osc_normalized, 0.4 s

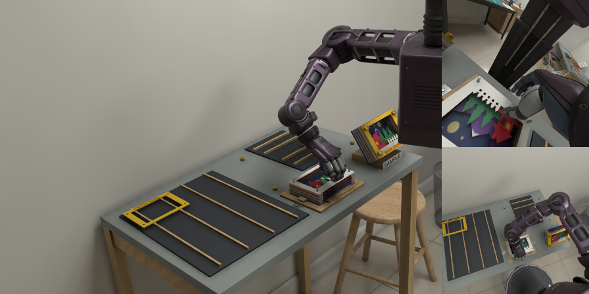R 322 -46 75, -4 -10 -99, -98 21 2, 33, tips 12 16 105, 17 62 106, 3 62 105, -10 62 102, -23 64 92. Base. Camera -202 1264 834, 51 -75 -42, -85 -51 -11

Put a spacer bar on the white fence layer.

[0.154, -0.246, 0.079, 0.015, -0.008, -0.357, 0.43, -0.002, 0.055, -0.009, 0.000, -0.025, 0.000, 0.000, -0.026, 0.000, 0.000, -0.032, 0.000, -0.001, -0.032, 0.000, 0.000, 0.000, 0.000]
